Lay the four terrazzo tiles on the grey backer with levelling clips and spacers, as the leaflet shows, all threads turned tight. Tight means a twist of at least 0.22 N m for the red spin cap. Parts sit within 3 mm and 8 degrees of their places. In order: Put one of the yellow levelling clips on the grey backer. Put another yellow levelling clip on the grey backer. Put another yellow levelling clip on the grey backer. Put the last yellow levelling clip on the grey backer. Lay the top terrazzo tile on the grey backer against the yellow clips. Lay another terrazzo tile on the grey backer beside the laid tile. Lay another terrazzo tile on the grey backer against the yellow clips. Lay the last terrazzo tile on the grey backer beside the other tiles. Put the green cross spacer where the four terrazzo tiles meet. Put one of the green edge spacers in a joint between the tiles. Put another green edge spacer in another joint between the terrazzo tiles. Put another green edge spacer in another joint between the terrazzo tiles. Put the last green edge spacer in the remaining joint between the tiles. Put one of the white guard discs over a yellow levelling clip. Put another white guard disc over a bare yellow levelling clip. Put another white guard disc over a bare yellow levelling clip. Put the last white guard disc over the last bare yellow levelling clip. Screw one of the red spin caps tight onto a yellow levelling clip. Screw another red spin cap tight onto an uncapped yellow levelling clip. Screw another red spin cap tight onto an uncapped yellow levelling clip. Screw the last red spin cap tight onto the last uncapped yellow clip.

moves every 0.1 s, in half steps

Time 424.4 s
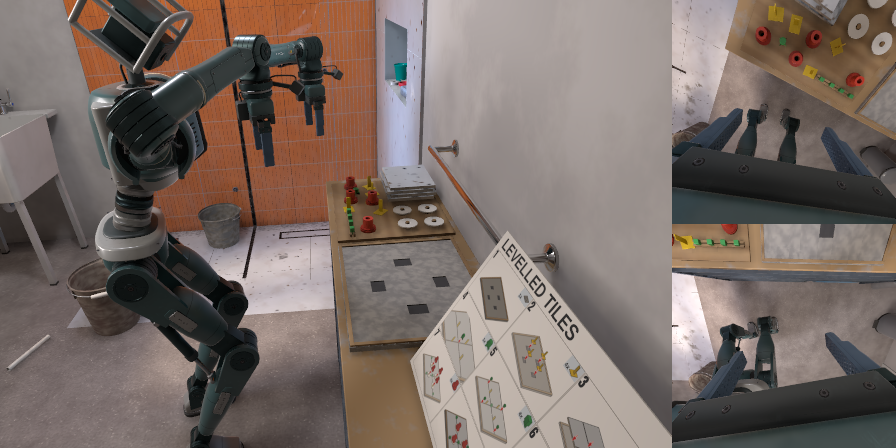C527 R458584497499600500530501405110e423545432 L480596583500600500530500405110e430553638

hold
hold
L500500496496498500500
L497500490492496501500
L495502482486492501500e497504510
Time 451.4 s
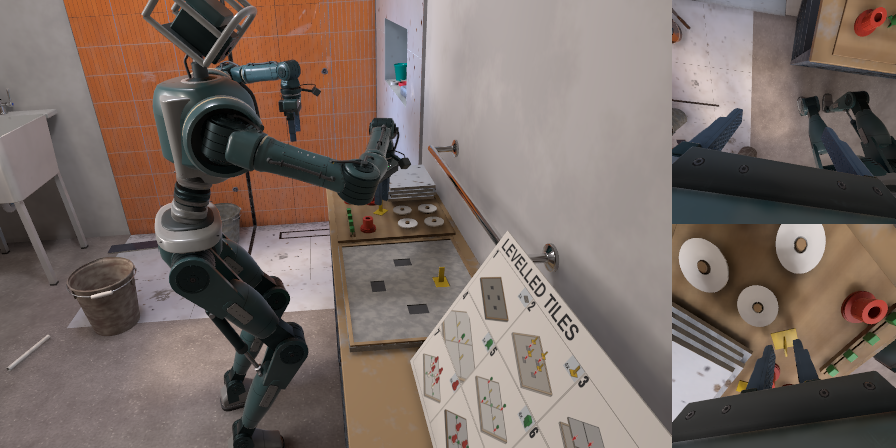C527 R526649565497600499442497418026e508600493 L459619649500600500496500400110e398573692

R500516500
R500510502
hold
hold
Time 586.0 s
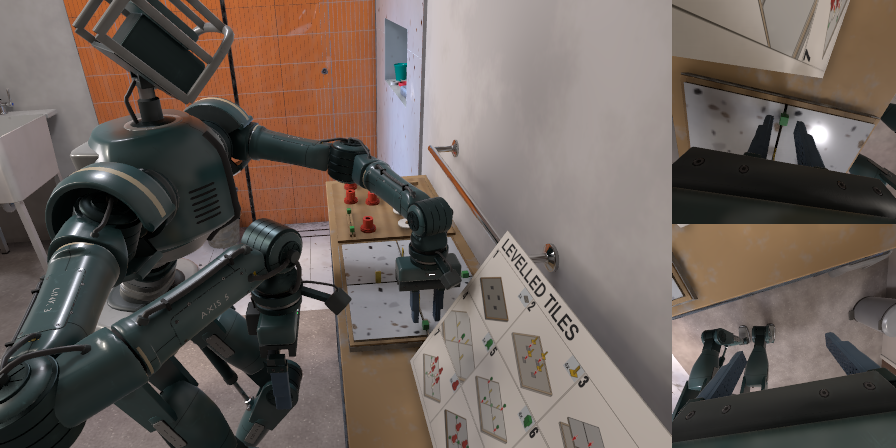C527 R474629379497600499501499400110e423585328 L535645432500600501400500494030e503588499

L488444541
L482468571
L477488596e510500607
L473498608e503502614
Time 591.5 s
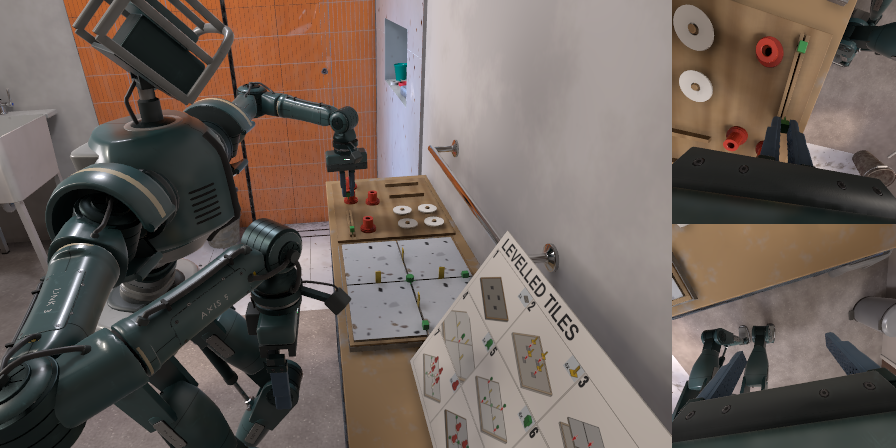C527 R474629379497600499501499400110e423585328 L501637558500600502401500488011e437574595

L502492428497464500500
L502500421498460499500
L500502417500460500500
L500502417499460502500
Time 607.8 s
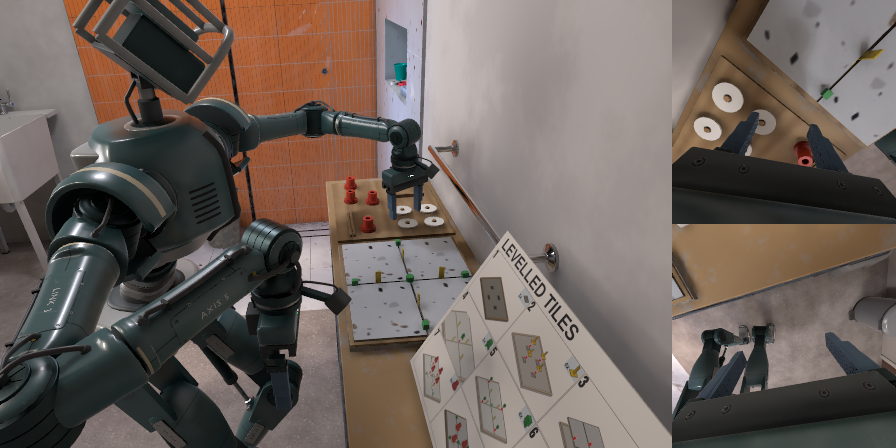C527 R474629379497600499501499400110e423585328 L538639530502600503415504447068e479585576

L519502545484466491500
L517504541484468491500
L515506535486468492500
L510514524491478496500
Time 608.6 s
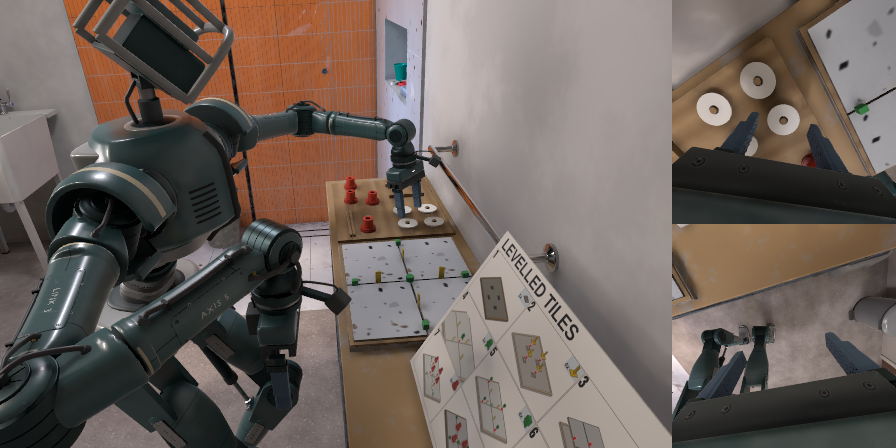C527 R474629379497600499501499400110e423585328 L543644541510599492434500425068e472586581

hold
hold
hold
hold
L500518497e504498498
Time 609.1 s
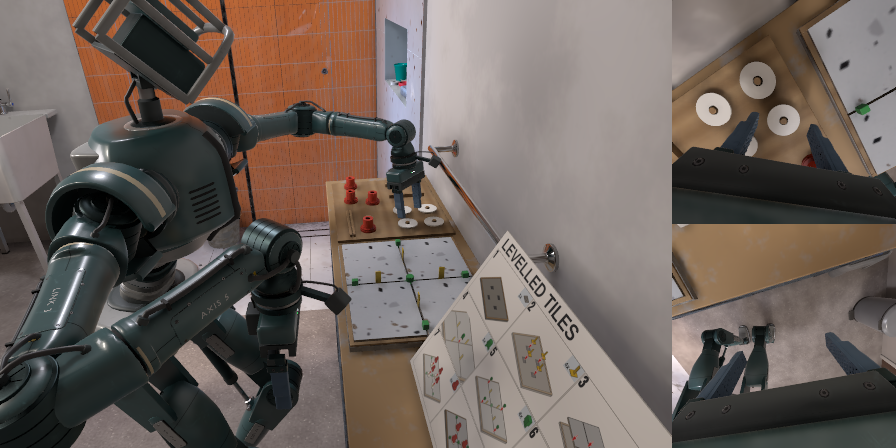C527 R474629379497600499501499400110e423585328 L543644541510599492434500425068e472586581

L500534497
L498538499500502500500
L499534502
L500524500
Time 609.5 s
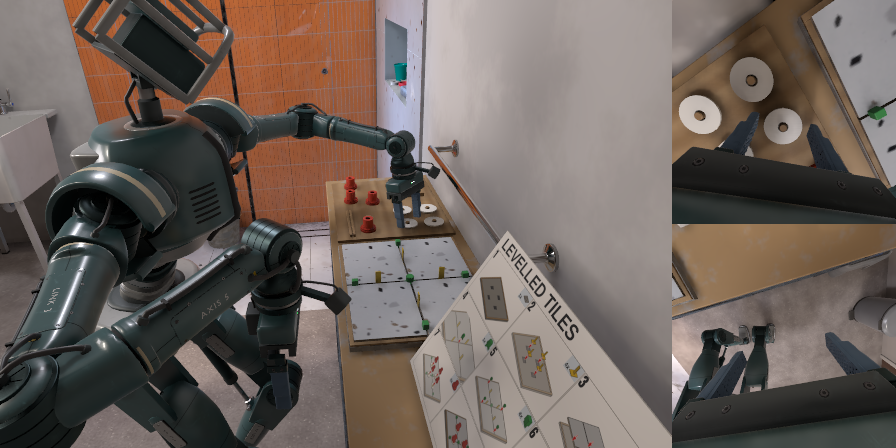C527 R474629379497600499501499400110e423585328 L543652540510599492433500425068e472588581

L500514500
hold
hold
hold
L500500500500500500475
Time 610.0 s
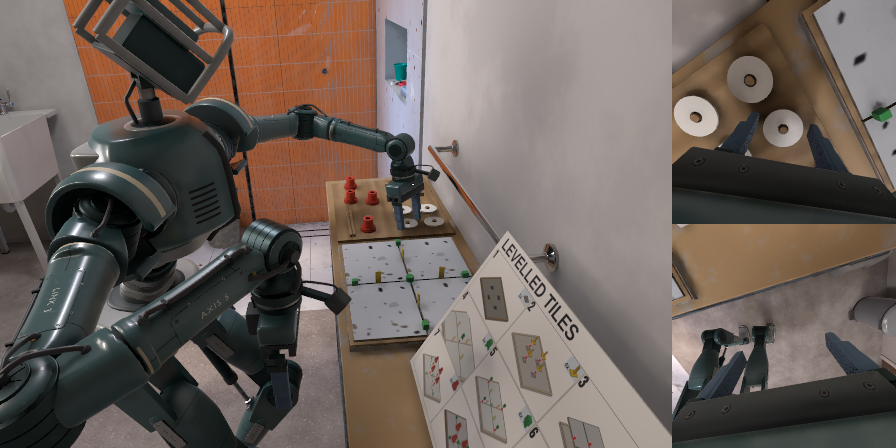C527 R474629379497600499501499400110e423585328 L543653540510599492433500426068e472588581

hold
hold
hold
hold
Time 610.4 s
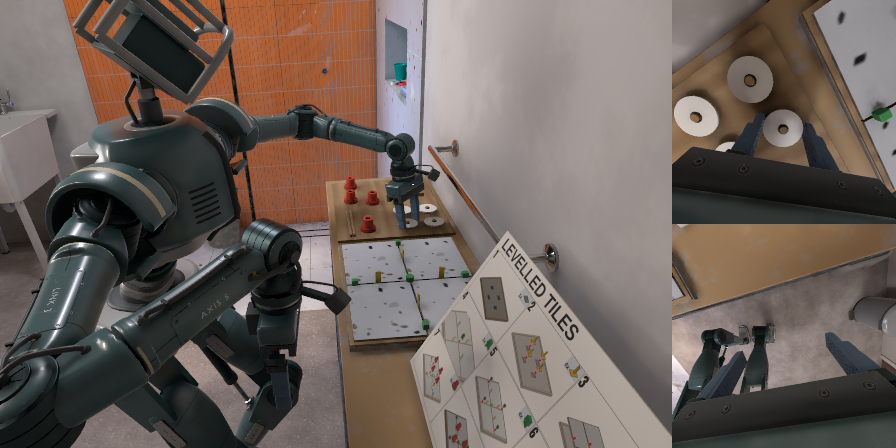C527 R474629379497600499501499400110e423585328 L543653540510599492433500426053e472588581

hold
L500490500
L500470500
L501448496
L501432488
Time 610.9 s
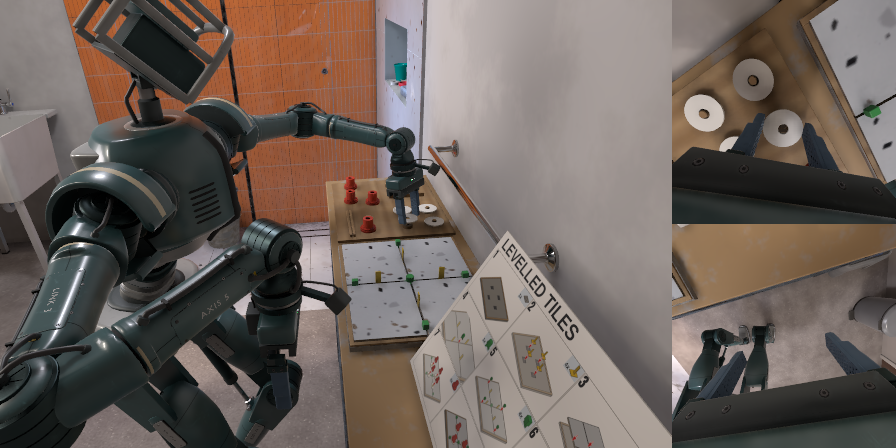C527 R474629379497600499501499400110e423585328 L543648540510599492433500426053e472587581

L504436466500492500500
L510458436500478500500
L514482410500468500500
L516496394499462502500e557504450
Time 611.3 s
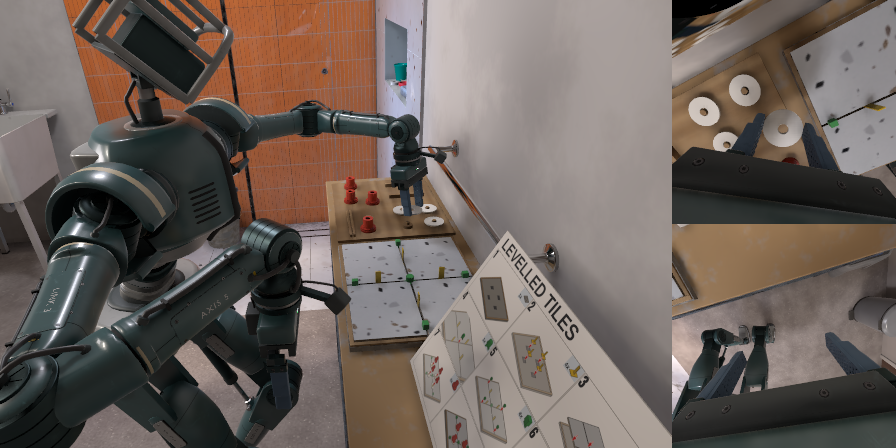C527 R474629379497600499501499400110e423585328 L544638528511599493444501417053e478586577

L518500388500462500500
L519502386500462500500
L517504385500462500500
L516502387498462499500
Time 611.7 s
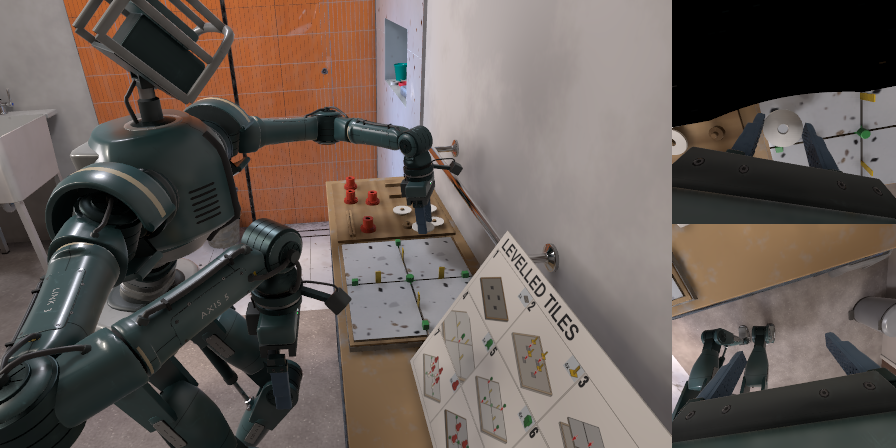C527 R475629379497600499501499400110e423585328 L548639505512599497469501405053e491588562

L516500387498462499500
L518502388498462499500e548500404
L516502397500466500500
L512502413500470500500
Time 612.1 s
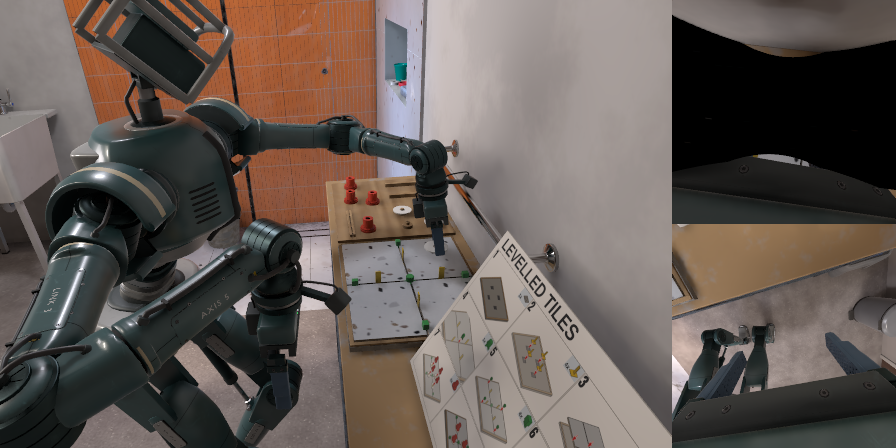C527 R474629379497600499501499400110e423585328 L552639481513599501495502400053e501588542

L508508440498478499500
L504516466498488499500
L502520487
L502516497
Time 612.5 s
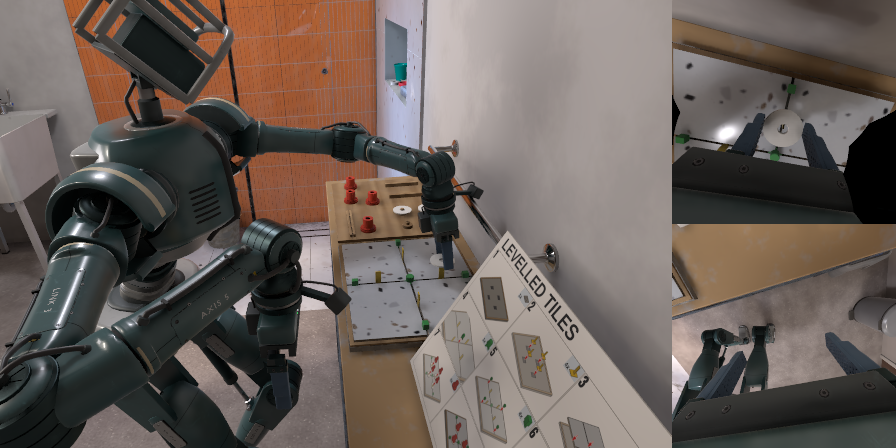C527 R474629379497600499502499400110e423585328 L553641473513599502506501400053e503590534

L501510498
hold
hold
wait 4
L497504500
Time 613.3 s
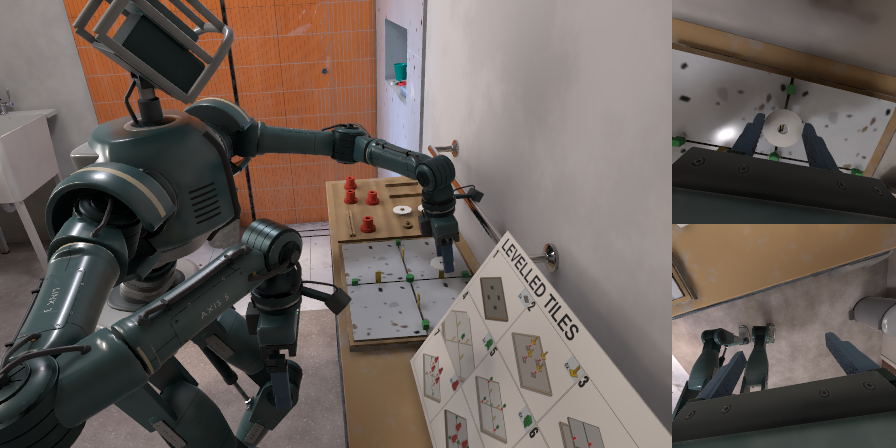C527 R474629379497600499501499400110e423585328 L553643472514599502506501400053e503591534

L496506499
hold
L500504500
L500506500
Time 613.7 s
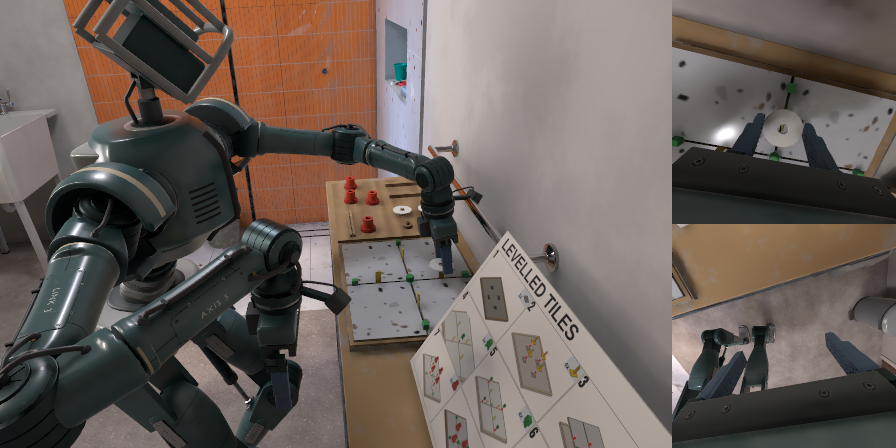C527 R474629379497600499501499400110e423585328 L553644472514599502506501400053e503591534

L500510500
L500510500
L500510500
L500510500
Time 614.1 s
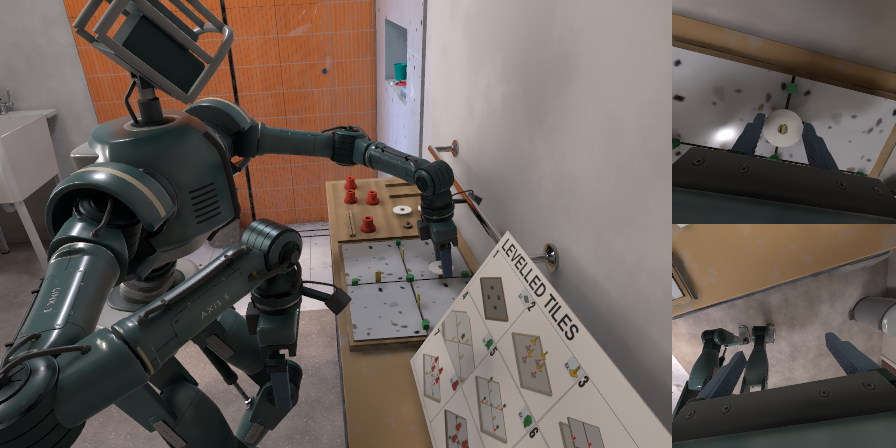C527 R474629379497600499501499400110e423585328 L552646472514599502506501400053e503592534

L500510500
L500510500
L500512500
L500512500
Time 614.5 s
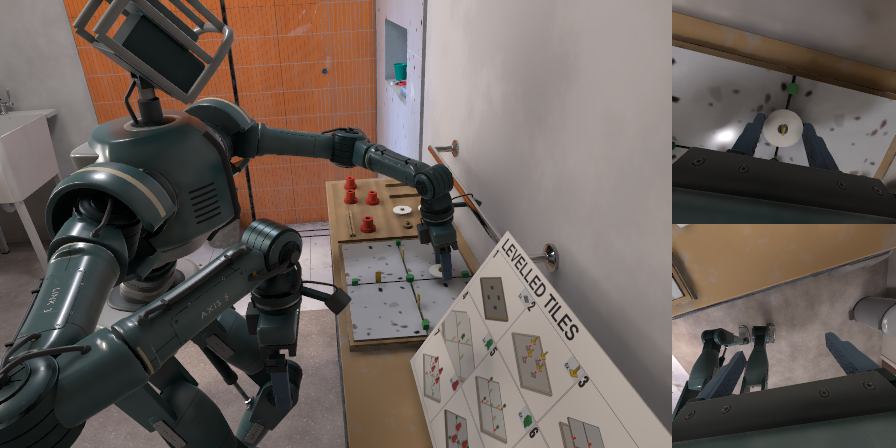C527 R474629379497600499501499400110e423585328 L552648472514599502506501400053e503593534

L500510500
L500510500
L500510500
L500510500
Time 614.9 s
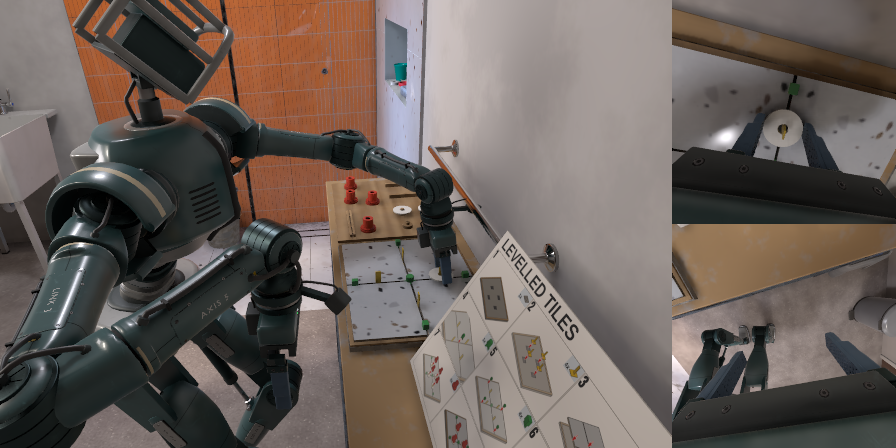C527 R474629379497600499501499400110e423585328 L552650473514599502506501400052e502594533

L501510498
L501510498
L500508500
hold
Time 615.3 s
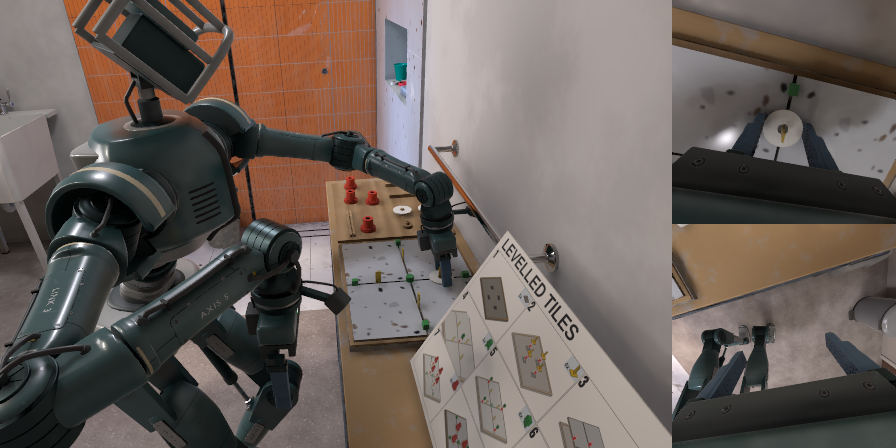C527 R474629379497600499501499400110e423585328 L553652472514599502505501400052e502595533

hold
L500500500
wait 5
L500500500500500500511
hold
hold
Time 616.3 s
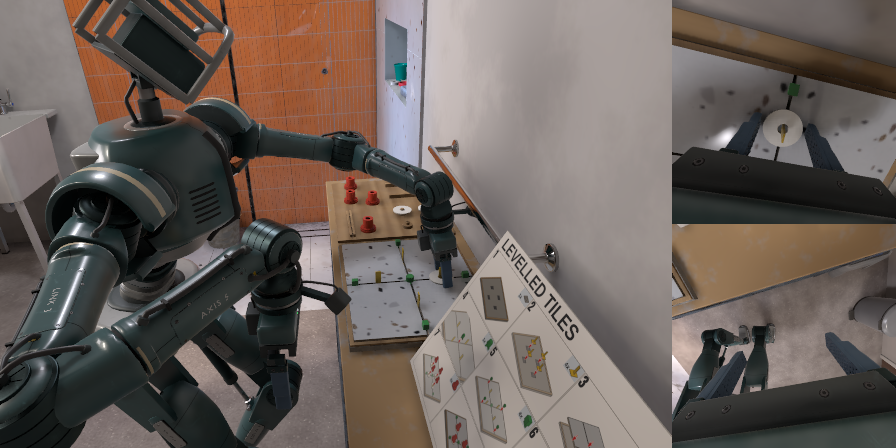C527 R474629379497600499501499400110e423585328 L553652472514599502505501400063e502595533

hold
L500498500
L500484500
L500464500500500500505
L501442506
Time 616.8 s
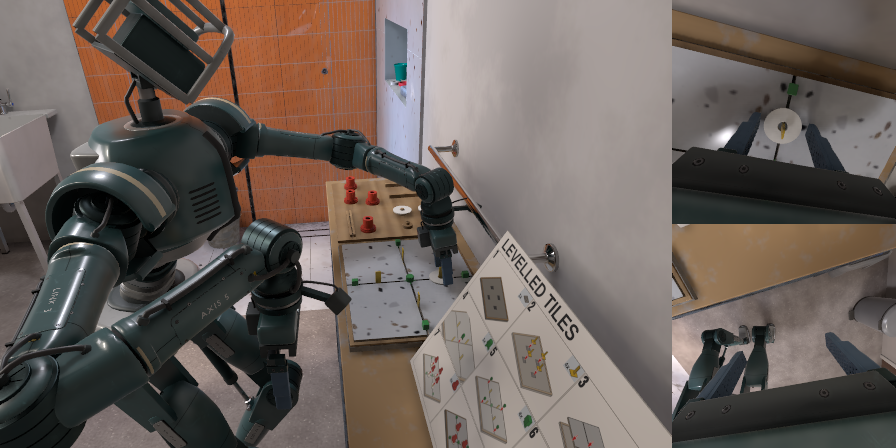C527 R475629379497600499501499400110e423585328 L553648472514599502505501400065e503594533

L500432517
L501446544501500496500
L503468573501500491500
L505488597501500488500
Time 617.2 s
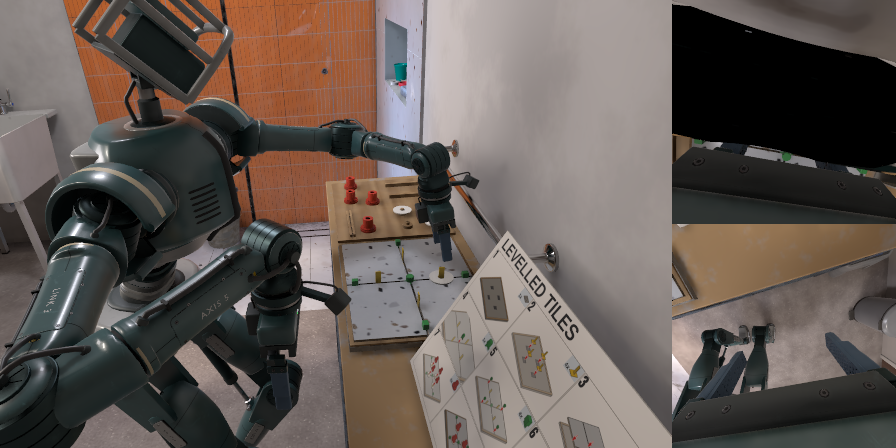C527 R474629379497600499501499400110e423585328 L553637481517599502506501400068e501589541

L504496608501500488500e462494593
L504502613501500488500e454494593
L505502614501500488500e451490588
L505502614501500488500
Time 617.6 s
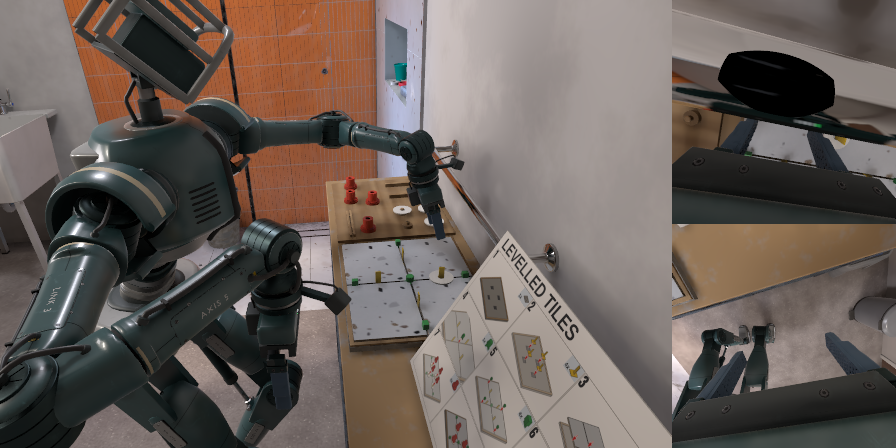C527 R474629379497600499501499400110e423585328 L554637501524597502505501400068e492588561

L505500614501500488500
L504500616501500488500
L505500611501500488500
L505502601501500488500
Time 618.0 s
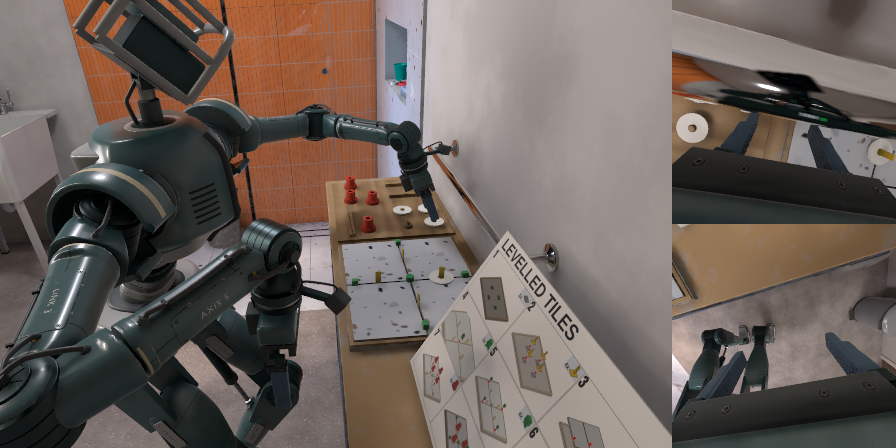C527 R474629379497600499501499400110e423585328 L555637528533594503505501400068e480587575

L508504586501498491500
L515512562502498494500
L522522538501500496500
L525528517
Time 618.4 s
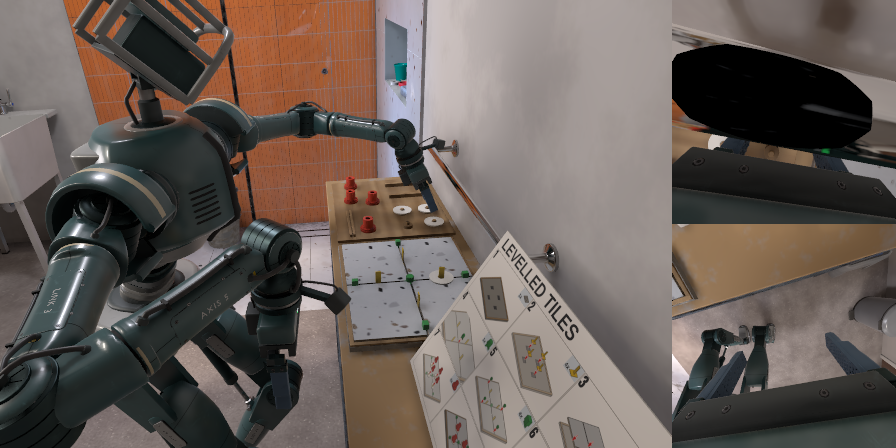C527 R474629379497600499501499400110e423585328 L558640541538592503506501400068e473587580

L524526507
L519520501
L510510500
L503504500
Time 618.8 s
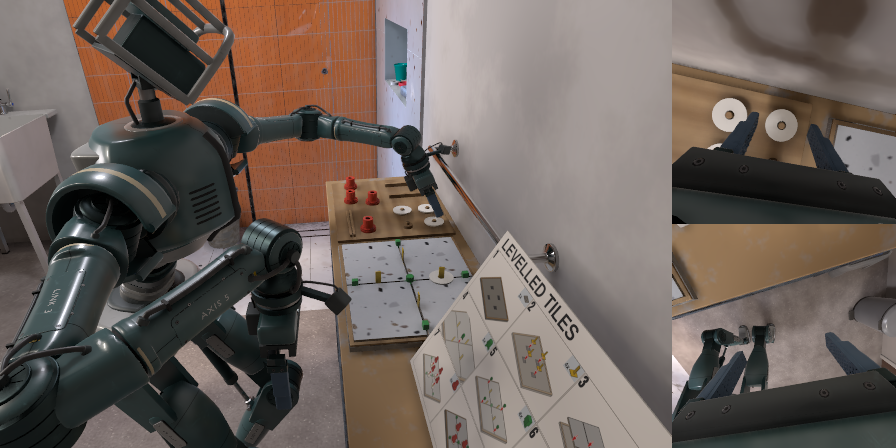C527 R475629379497600499501499400110e423585328 L562644542538592503505501400068e475589578

hold
hold
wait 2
L500516500
L500532500e501500498
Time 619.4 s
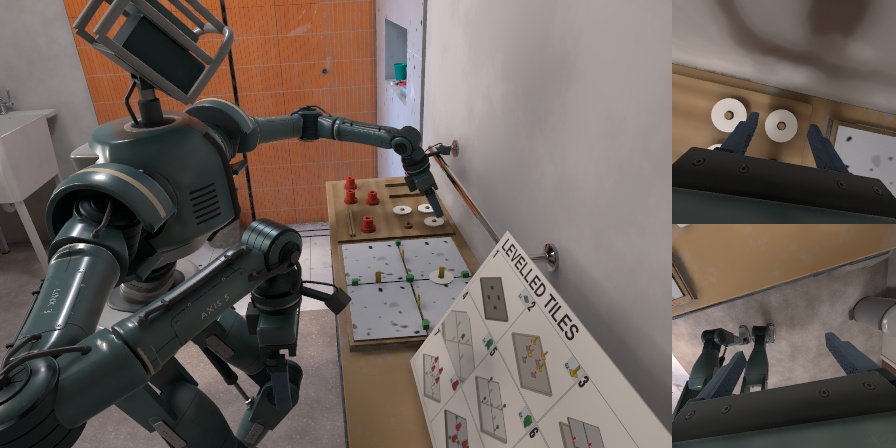C527 R474629379497600499501499400110e423585328 L562645542539592503506501400068e476589578

L500538500e502504497
L501532498
L498524499
L500514500
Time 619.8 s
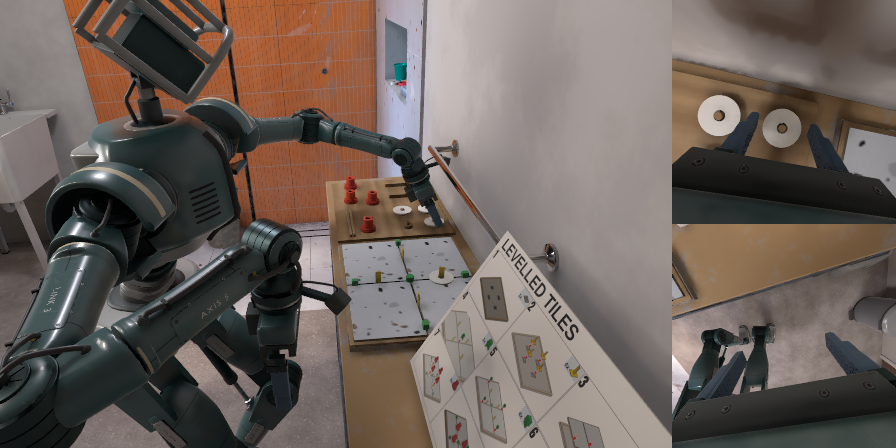C527 R474629379497600499501499400110e423585328 L561652542538592503505501400068e476590578

hold
hold
hold
L500500500500498500475
hold
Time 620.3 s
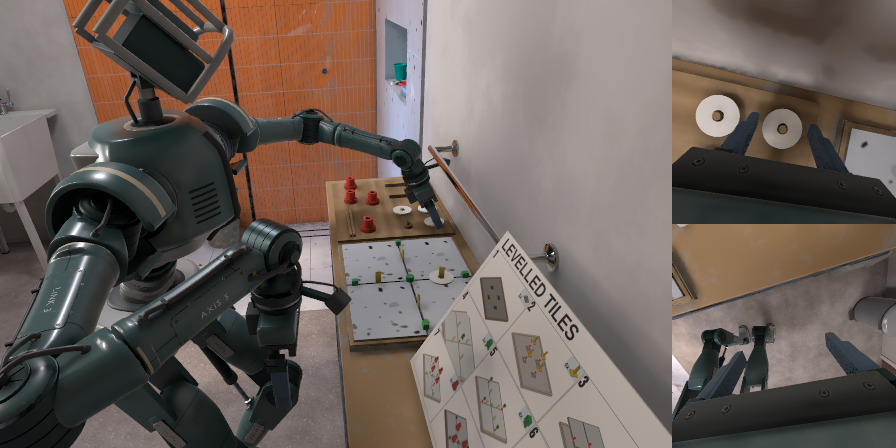C527 R474629379497600499501499400110e423585328 L562653542538592503506501400068e476591577

hold
hold
hold
hold
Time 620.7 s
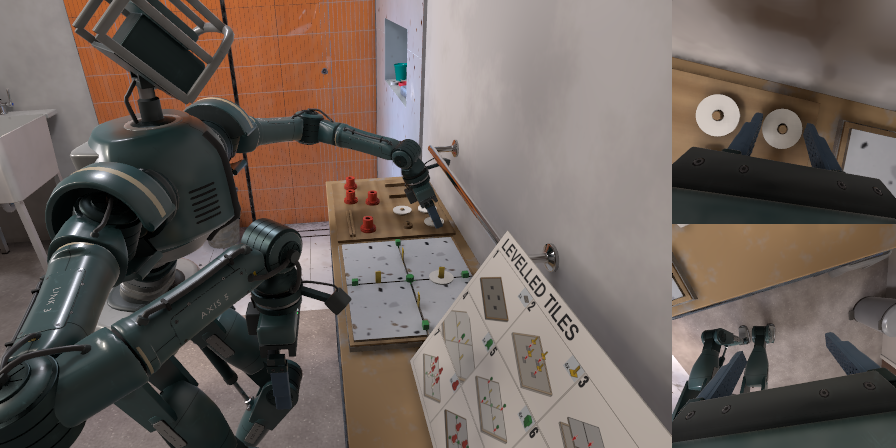C527 R474629379497600499501499400110e423585328 L562653542538592503506501400054e476591577

hold
hold
L497490500
L490476500
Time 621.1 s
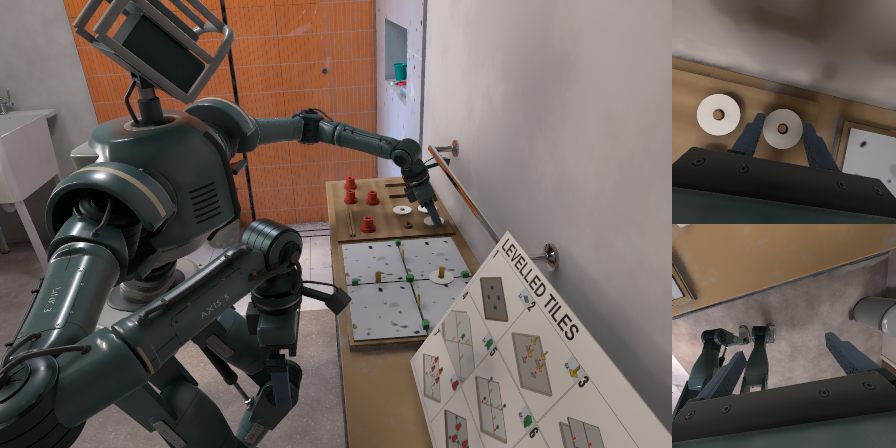C527 R475629379497600499501499400110e423585328 L561651542539592504506501400053e476591578

L480454498
L467436494
L463438479
L466454454
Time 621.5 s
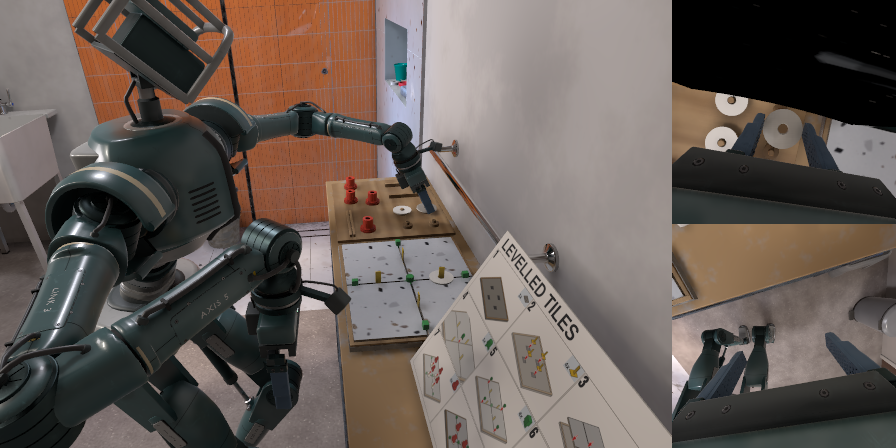C527 R474629379497600499501499400110e423584328 L555640539539592504507501400053e472587581

L472474429
L476490405500502503500
L480500396e546506462
L481502391
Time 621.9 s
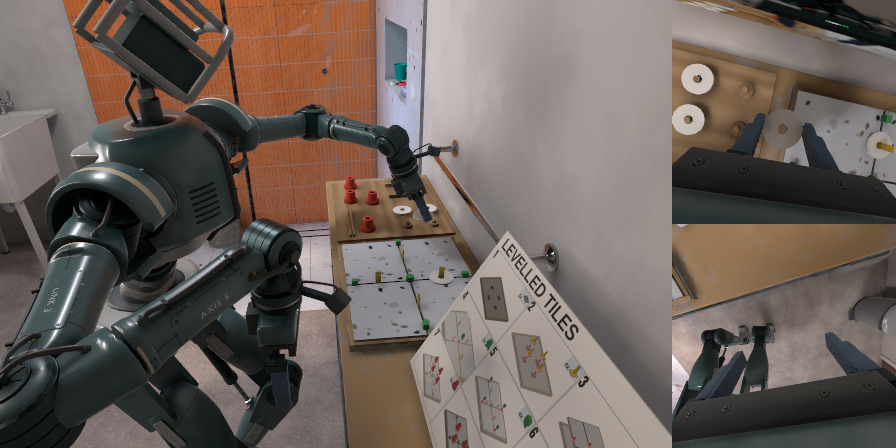C527 R474629379497600499501499400110e423585328 L550637520538592504506502400053e479588576

L479502390
L478502392
L478502392
L480502393
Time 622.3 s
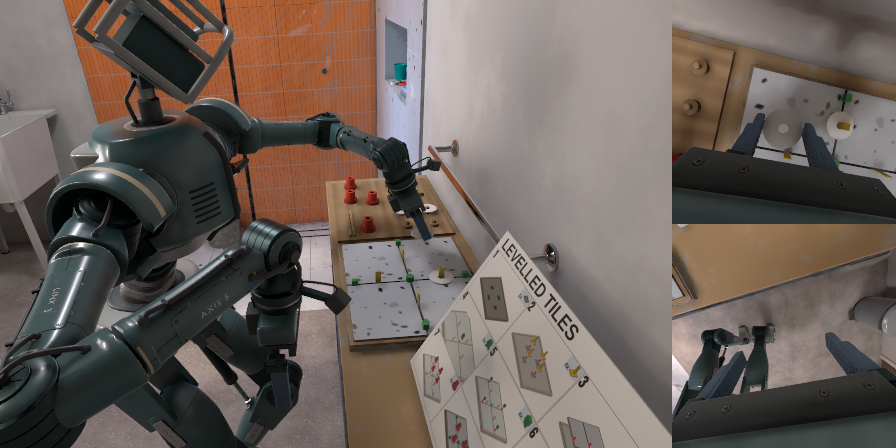C527 R474629379497600499501499400110e423585328 L545638497538592504506502400053e489591564

L481502391e547506426
L480502393
L480502393
L480502393
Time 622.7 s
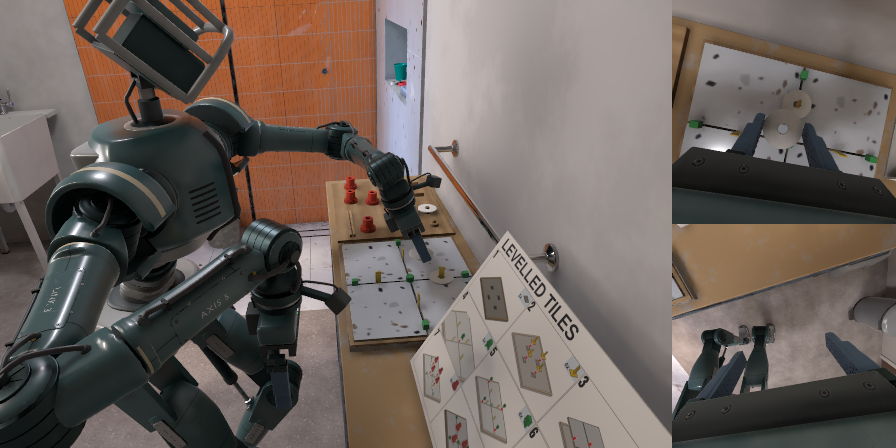C527 R474629379497600499501499400110e423585328 L541638474538592504506502400053e499592547

L479502395
L480500396e523502408
L482502407497500500500e517498417
L486504426
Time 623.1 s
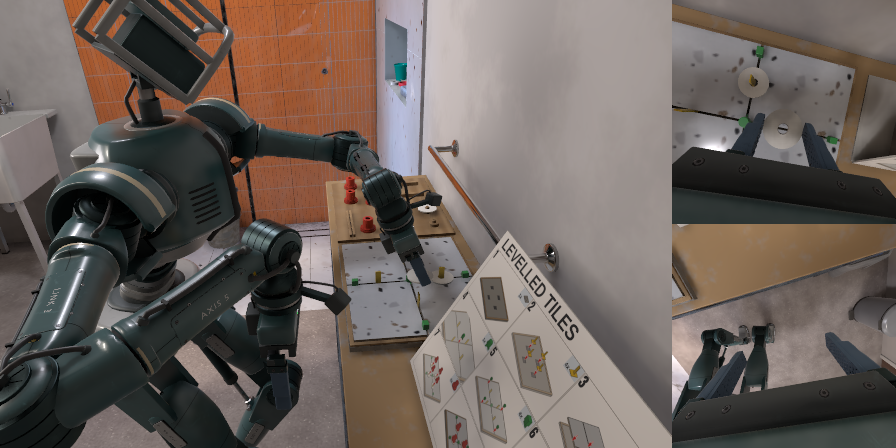C527 R474629379497600499501499400110e423585328 L538639454538592503506501400053e504593528

L491508450
L495514472
L496518488
L498516496
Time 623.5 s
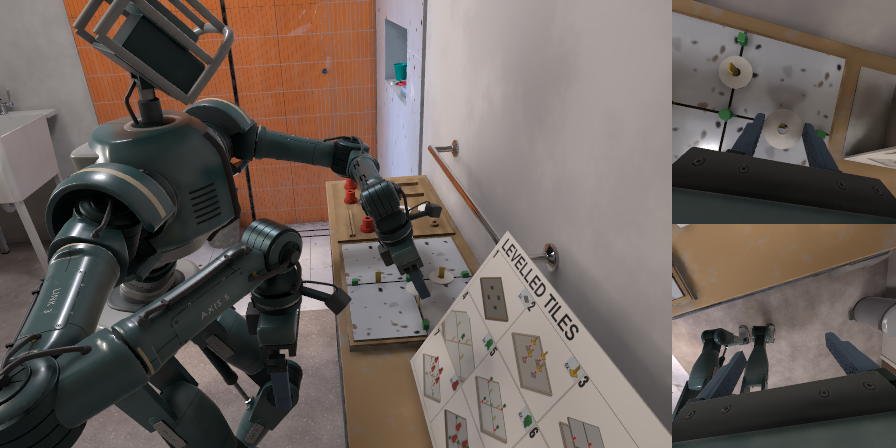C527 R475629379497600499501499400110e423585328 L536641449538592503506501400053e504595521

L500508500
hold
L502500501
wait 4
L500502500
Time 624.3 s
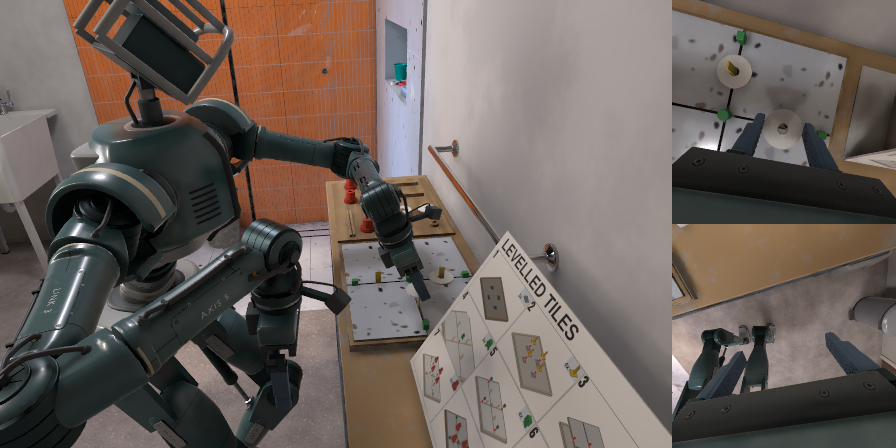C527 R474629379497600499501499400110e423585328 L537642449538592503506501400053e504595521

L499506502
L499508502
L500510500
L500512500
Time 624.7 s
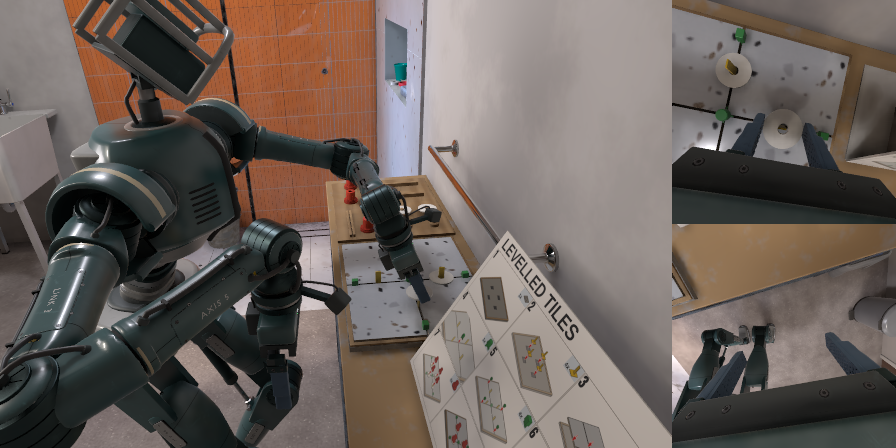C527 R474629379497600499501499400110e423585328 L537643449538592503506500400053e504596521

L500512500
L500512500
L500512500
L500512500
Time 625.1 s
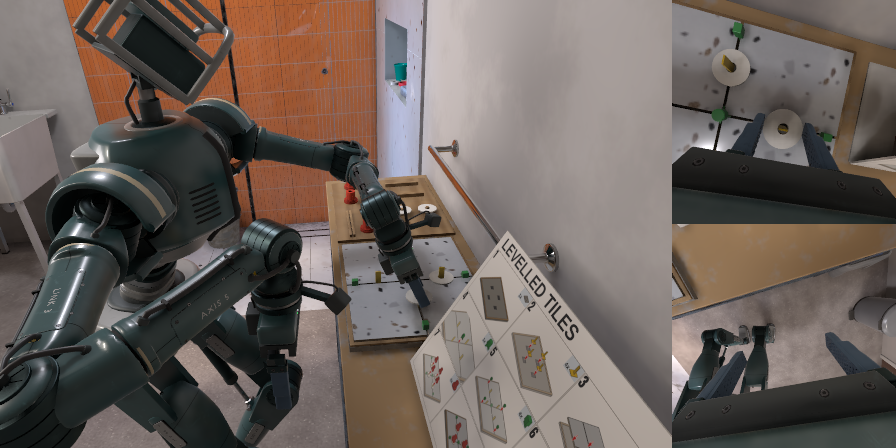C527 R474629379497600499501499400110e423585328 L536646449538592503506501400053e503598521

L500510500
L500510500
L500512500
L500512500
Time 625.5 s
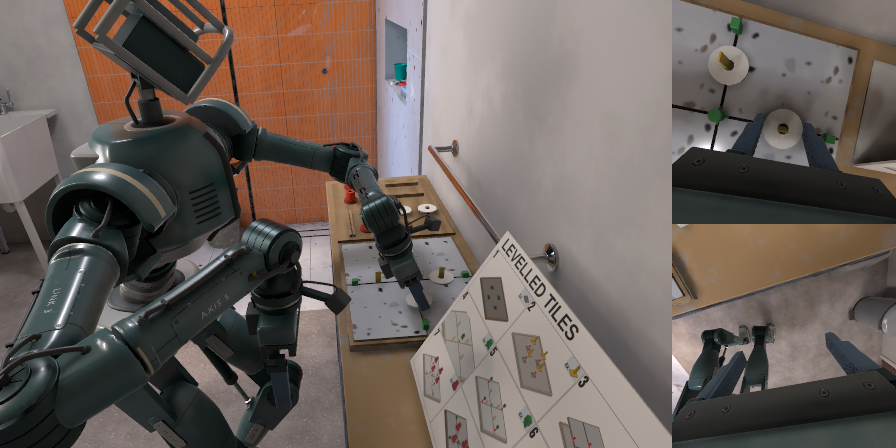C527 R474629379497600499501499400110e423585328 L537649449538592503506501400053e503599521

L500512500
L500512500
L500512500
L500510500
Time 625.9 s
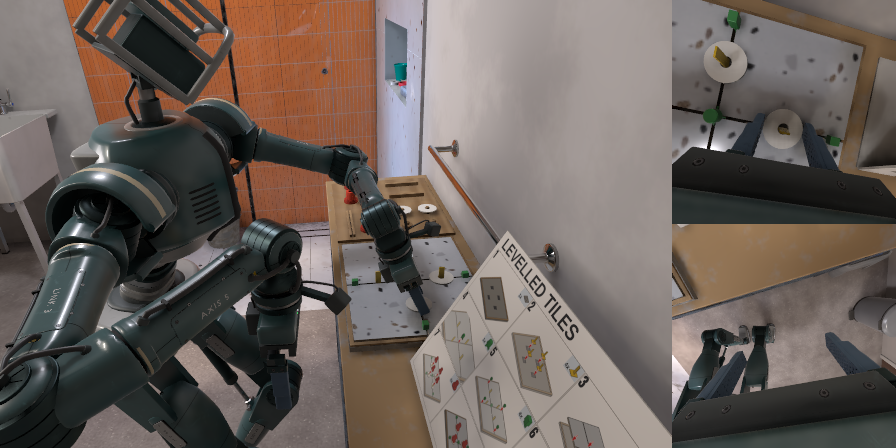C527 R474629379497600499501499400110e423585328 L537651449538592503506501400053e503600521

L500508500
L500506500502500501500
L500500500500500500500
hold
